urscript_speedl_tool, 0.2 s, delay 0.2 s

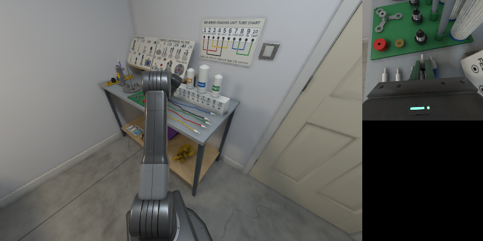R -138 477 902, -46 76 46, 71 0 70, 12. Camera 512, 0 62 78, 100 0 0

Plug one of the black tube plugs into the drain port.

speedl(in_tool([-0.010, 0.017, -0.036, -0.69, -0.01, 0.81]), a=5)
rq_move(255)
